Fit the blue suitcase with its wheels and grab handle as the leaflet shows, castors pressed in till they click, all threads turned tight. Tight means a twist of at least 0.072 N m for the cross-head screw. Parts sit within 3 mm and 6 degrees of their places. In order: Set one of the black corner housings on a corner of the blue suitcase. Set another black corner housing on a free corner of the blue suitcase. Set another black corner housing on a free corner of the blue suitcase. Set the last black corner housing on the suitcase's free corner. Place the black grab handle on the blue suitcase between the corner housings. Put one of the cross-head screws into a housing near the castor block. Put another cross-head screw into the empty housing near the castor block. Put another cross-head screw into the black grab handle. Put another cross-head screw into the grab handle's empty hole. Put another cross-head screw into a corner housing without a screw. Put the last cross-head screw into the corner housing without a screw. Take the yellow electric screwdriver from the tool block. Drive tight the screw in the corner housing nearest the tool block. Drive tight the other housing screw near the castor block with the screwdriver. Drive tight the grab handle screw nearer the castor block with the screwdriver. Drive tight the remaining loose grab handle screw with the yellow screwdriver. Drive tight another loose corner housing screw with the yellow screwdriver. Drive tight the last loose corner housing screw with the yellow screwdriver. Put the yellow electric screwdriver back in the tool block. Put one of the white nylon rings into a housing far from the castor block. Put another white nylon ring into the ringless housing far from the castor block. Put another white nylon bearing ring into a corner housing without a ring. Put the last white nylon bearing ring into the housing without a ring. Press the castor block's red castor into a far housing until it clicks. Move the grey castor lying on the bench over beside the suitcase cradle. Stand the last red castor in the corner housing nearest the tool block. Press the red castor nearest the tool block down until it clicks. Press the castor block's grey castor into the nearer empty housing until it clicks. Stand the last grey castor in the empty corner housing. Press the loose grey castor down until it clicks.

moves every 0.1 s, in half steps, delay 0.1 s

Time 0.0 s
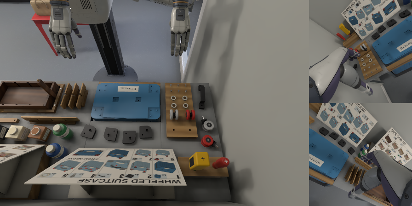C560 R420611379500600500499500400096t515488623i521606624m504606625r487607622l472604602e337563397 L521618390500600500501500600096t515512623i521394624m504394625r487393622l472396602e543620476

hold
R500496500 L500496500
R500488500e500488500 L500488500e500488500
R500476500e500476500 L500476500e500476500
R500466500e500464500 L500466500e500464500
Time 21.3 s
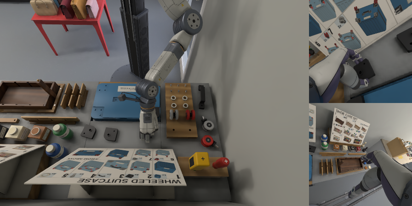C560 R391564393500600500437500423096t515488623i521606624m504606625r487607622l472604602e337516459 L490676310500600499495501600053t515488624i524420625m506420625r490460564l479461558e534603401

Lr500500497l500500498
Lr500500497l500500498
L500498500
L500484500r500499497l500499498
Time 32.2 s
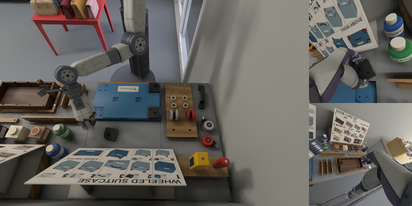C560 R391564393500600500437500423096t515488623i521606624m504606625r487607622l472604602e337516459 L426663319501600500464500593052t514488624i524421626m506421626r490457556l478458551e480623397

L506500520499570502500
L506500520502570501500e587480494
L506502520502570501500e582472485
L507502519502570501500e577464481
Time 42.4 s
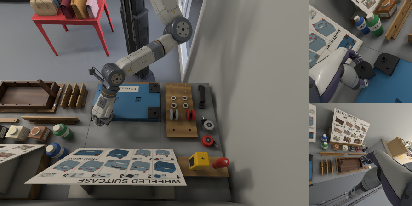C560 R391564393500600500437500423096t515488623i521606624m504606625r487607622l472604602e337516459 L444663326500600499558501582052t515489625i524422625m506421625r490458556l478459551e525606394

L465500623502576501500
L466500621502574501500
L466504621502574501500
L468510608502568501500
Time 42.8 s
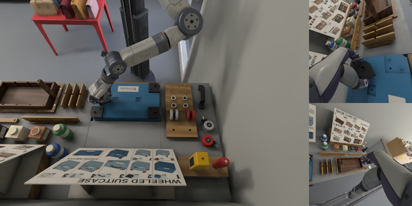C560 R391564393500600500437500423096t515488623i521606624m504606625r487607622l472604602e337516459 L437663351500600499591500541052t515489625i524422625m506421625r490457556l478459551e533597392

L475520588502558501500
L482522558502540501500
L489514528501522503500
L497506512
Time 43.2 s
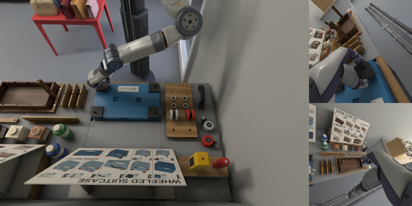C560 R391564393500600500437500423096t515488623i521606624m504606625r487607622l472604602e337516459 L432666370500600499600500502052t515489625i524422625m506421625r490457556l478459551e532596390

L499502502500502500500
hold
L500500500
hold
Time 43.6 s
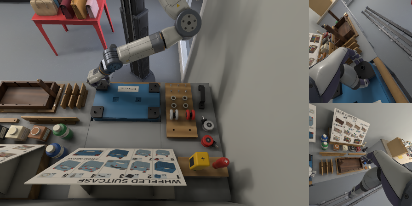C560 R391564393500600500437500423096t515488623i521606624m504606625r487607622l472604602e337516459 L431667371500600499600500498052t515489625i524422625m506421625r490457556l478459551e531597390

L500500500
L496502498498500499500
L494506499496502498500
L494510499
L496512498
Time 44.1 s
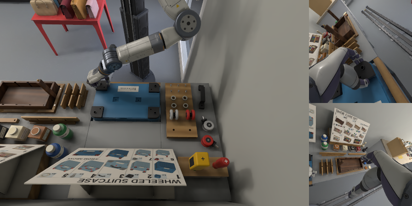C560 R391564393500600500437500423096t515488623i521606624m504606625r487607622l472604602e337516459 L431667371500600499600500498052t515489625i524422625m506421625r490457556l478459551e530597390

L500510500
L500506500
L500504500
L500502500
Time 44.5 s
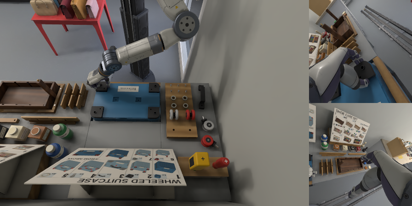C560 R391564393500600500437500423096t515488623i521606624m504606625r487607622l472604602e337516459 L430670371501600498600499497052t515489625i524422625m506421625r490457556l478459551e530598390

hold
hold
Lt501488499i499506499m500506499
Lt499500500i500501500m500501500
Lt500502500i500498500m500498500
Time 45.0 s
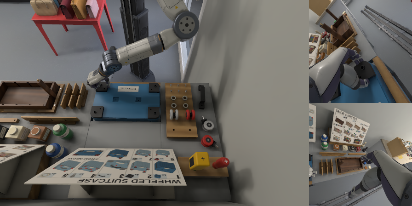C560 R391564393500600500437500423096t515488623i521606624m504606625r487607622l472604602e337516459 L430670371500600498600499497053t515489625i524422625m506421625r490457556l478459551e530599390

Lt500504500i500496500m500496500
Lt500508500i500489500m500490500r500501502l500501501
Lm500490500r500504503l501503503
Lt500503500i500494500m500494500r500501505l500502505
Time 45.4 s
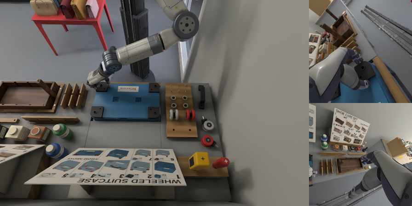C560 R391564393500600500437500423096t515488623i521606624m504606625r487607622l472604602e337516459 L430670371500600498600499497062t515494625i524417625m506417625r490457556l478459551e530599390

Lt500499500r500501504
Lr500499505l500500503
Lr500501505l500499503
hold
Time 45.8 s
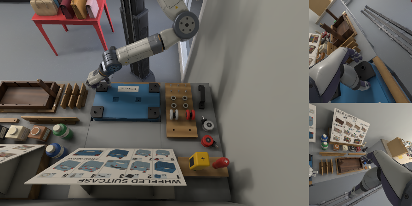C560 R391564393500600500437500423096t515488623i521606624m504606625r487607622l472604602e337516459 L430670371500600498600499497071t515497625i524411625m506411625r490459561l478461556e530599390

Lr500500502l501500502
Lr500500501
L500498500t500496500i500506500m500506500r500500501l501501502
L500488500t500489500i500512500m500512500
L504478500500494500500i500512500m500512500l500500501
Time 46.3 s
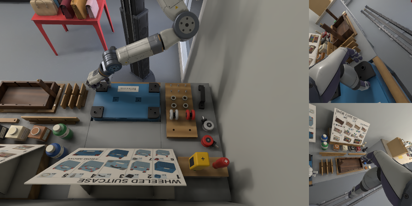C560 R391564393500600500437500423096t515488623i521606624m504606625r487607622l472604602e337516459 L430670371500600498600499497069t515496625i524412625m506412625r490460566l479461559e530598390

L532470497500472500500t500490500i500505500m500505500
L563470496500448500500t500497500i500504500m500504500
L587478494500436500500t500497500
L593490494499436502500t500501500i500501500m500501500e569448547
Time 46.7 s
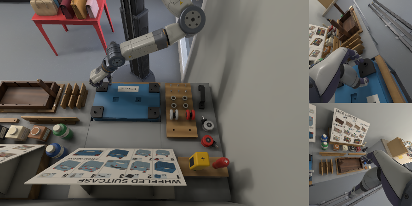C560 R391564393500600500437500423096t515488623i521606624m504606625r487607622l472604602e337516459 L437665370501600498599499516047t515484625i524422625m506422625r490460566l479461560e537593393

L597498494500436500500t500495499i500503499m500503499r500500499l500500499e563460560
L598500492502434501500t500499500i500501500m500501500r499500500l501500500e558480580
L603500492502432501500t500495499i500503500m500503499r500500499l500500499e551502605
L610500491500428500500t499500500i500499500m500499500r500500501l500500501e540516624
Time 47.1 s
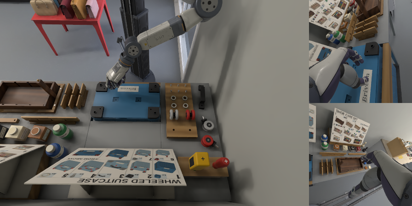C560 R391564393500600500437500423096t515488623i521606624m504606625r487607622l472604602e337516459 L456663369501600499581500558041t515482624i524426625m506425625r490460566l479461559e550585405

L617500490501426498500t499500500m500499500e527526638
L619502491501426498500t500501500i500499500e512530636
L618502493501424498500e499532625
L615502494501424498500e488532611
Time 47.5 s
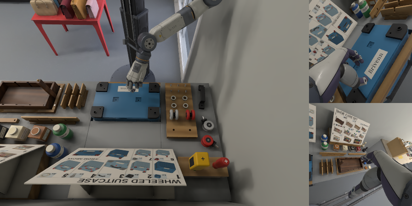C560 R391564393500600500437500423096t515488623i521606624m504606625r487607622l472604602e337516459 L479663367500600500543500590041t515481624i524425625m506425625r490460567l478461560e557588431

L613502493501426498500l500500499e480532596
L616502492500424500500e473534582
L613502493500426500500e469536563
L613502493500424500500e467538547
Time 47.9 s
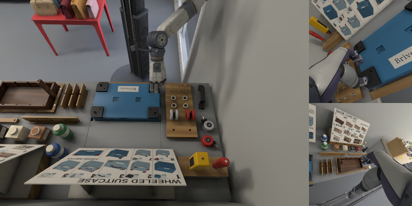C560 R391564393500600500437500423096t515488623i521606624m504606625r487607622l472604602e337516459 L503662365501600500492500600041t515481624i524425625m506425625r490460567l478461560e554593451

L612502492502426501500
L613504493502426501500
L611504494502426501500
L611504494501424498500e471540487
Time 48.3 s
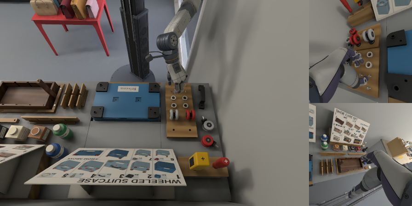C560 R391564393500600500437500423096t515488623i521606624m504606625r487607622l472604602e337516459 L527662363500600500443500582041t515481624i524425625m506425625r490460567l478461559e548600458

L612502492500424500500e475536473
L611504494502426501500e480532462
L602504494502432501500
L587504494502440501500
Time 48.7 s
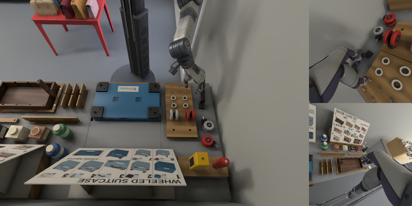C560 R391564393500600500437500423096t515488623i521606624m504606625r487607622l472604602e337516459 L550661361500600500409500542041t515481624i524425625m506425625r490460567l478461559e543607454

L562502495500456500500
L529502498
hold
L497502501502500501500
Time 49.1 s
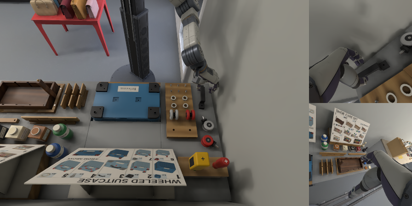C560 R391564393500600500437500423096t515488623i521606624m504606625r487607622l472604602e337516459 L564662360500600499401500512041t515481624i524425625m506425625r490460567l478461559e541611447

hold
hold
hold
hold
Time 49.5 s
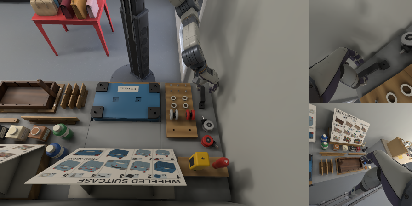C560 R391564393500600500437500423096t515488623i521606624m504606625r487607622l472604602e337516459 L564662360500600500401500512041t515481624i524425625m506425625r490460567l478461559e541611447

L501518498t500498500r500500499
L503534495499500497500t500494500i500503500m500503500r500500498l501500499
L502538496t500499500i500501500m500501500r500500499l501500500
L499532497t500495500i500503500m500503500r500500499l501500500
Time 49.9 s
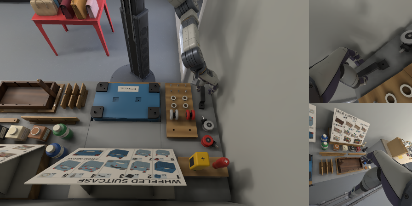C560 R391564393500600500437500423096t515488623i521606624m504606625r487607622l472604602e337516459 L564665360500600500401500512039t515480624i524426625m506425625r490460566l478461559e540612446

L500524500t500499500i500501500m500501500r500500501l500500501e498500499
L499518502t500495500i500503500m500502500r500500499l500500499
Lt500499500i500501500r500500501l500500501
Lt500502500
